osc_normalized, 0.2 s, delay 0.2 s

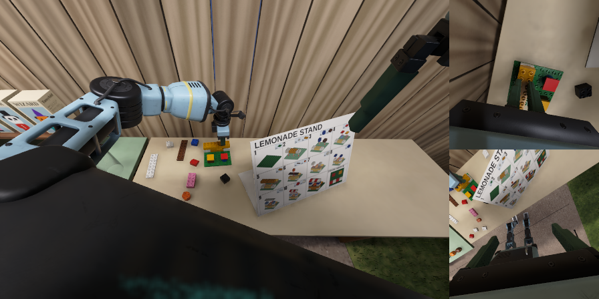R 336 -142 1253, 0 0 -100, 0 -100 0, 110. L 581 194 844, 1 0 -100, -90 -43 0, 14. Base. Head 20 52. Camera 146 26 1376, 58 21 -79, 34 -94 0

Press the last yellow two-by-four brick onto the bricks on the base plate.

[0.000, 0.000, 0.000, 0.000, 0.000, 0.000, -1.00, 0.001, 0.000, -0.035, 0.000, 0.000, 0.000, 0.75, 0.000, 0.000, 0.000, 0.000, 0.000]
